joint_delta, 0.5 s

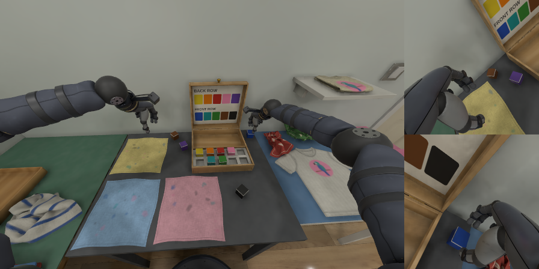R joints 88 23 -106 46 -97 43 -151, 772 -230 871, 0 0 -100, 100 2 0, 47, tips 15 16 124, 24 78 125, 6 78 126, -10 40 66, -21 39 59. L joints 106 60 -98 112 70 -70 55, 559 259 1022, 0 0 -100, -100 0 0, 51, tips 15 -14 124, 24 -80 126, 7 -81 125, -10 -40 65, -21 -39 59. Torso joints 652. Base. Head 5 42. Camera 133 7 1370, 74 7 -67, 9 -100 0

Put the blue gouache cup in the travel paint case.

R470486500471498475493500t500500500i500499500m500499500r500500500l500500500 L500500500500500500500501t500500500i500500500m500500500r500500500l500500500 E500500
